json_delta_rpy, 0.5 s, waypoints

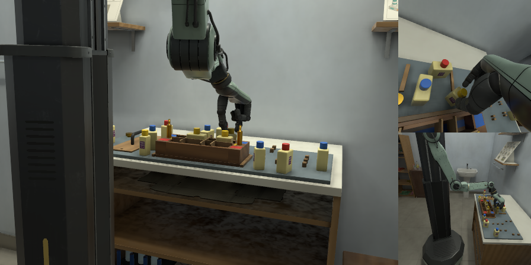R 231 583 94, 0 0 -100, 79 62 0, 19, tips 19 30 148, 20 83 150, 8 52 89, -14 48 80. Base. Camera 113 -706 327, 1 98 -19, 100 0 3

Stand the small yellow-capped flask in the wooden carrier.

{"arm": {"position": {"x": 0.0, "y": 0.1, "z": 0.1}, "grip": 0.07, "thumb": {"thumb_x": 0.1, "thumb_y": 5.7, "thumb_z": 0.0}, "index": {"index_x": 1.0, "index_y": -10.5, "index_z": 0.1}, "middle": {"middle_x": -0.1, "middle_y": 0.1, "middle_z": 0.3}, "ring": {"ring_x": 0.0, "ring_y": -0.1, "ring_z": 0.1}}}
